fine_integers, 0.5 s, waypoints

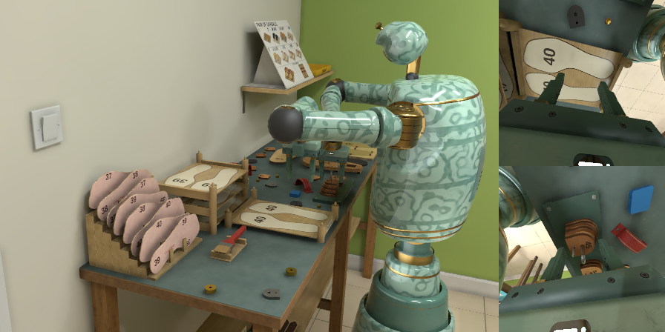R 310 -88 76, 0 -18 -98, 100 1 0, 59. L 360 137 141, 0 0 -100, -100 0 0, 62. Base. Camera -67 1599 645, 36 -88 -30, -92 -39 2
31013,-8788,7606,21164,21380,-1929,5876,36018,13718,14113,-22253,22165,38,6158,0,0,0

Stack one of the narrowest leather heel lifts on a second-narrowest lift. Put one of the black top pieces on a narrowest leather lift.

34441,-9953,13863,22939,19632,-1503,5876,37297,10500,12339,-18013,25686,-40,5858,-4,-12,-3
